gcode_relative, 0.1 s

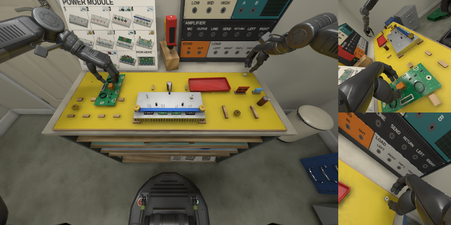R 660 -395 64, 0 -1 -100, 100 -1 0, 23, tips 15 28 124, 24 66 125, 7 66 125, -10 40 66, -21 39 59. L 569 269 64, -4 0 -100, 1 100 0, 29, tips 15 -25 124, 23 -69 125, 6 -69 125, -10 -40 66, -22 -39 60. Base. Head 0 45. Camera 181 -1 410, 54 0 -84, 0 -100 0

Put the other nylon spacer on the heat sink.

T1 G91 G1 X-0.1 Y0.2 Z-0.7 A0.1 B0.1 C-0.1 S23.6
T2 G91 G1 X0.0 Y0.0 Z0.0 A0.0 B0.0 C0.0 S29.3
